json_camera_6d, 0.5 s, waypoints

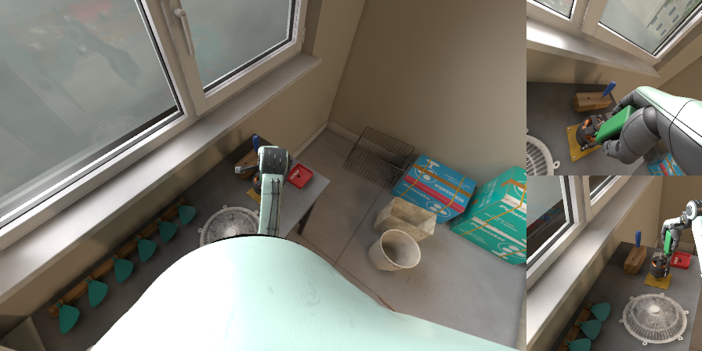R 8 -12 822, 0 55 83, 0 -83 55, 35, tips 18 29 148, 30 83 150, 8 84 150, -14 52 68. Base. Head -8 56. Camera 935, 0 -56 -83
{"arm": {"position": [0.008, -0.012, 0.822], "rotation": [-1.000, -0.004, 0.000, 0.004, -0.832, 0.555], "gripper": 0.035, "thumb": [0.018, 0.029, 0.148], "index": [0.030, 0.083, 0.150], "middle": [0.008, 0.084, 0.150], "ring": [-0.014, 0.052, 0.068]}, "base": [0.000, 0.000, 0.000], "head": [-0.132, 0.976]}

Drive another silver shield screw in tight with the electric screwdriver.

{"arm": {"position": [0.009, -0.008, 0.826], "rotation": [-1.000, -0.005, 0.003, 0.006, -0.827, 0.562], "gripper": 0.021, "thumb": [0.024, 0.066, 0.135], "index": [0.029, 0.065, 0.145], "middle": [0.007, 0.064, 0.143], "ring": [-0.014, 0.052, 0.068]}, "base": [0.000, 0.000, 0.001], "head": [-0.134, 0.977]}
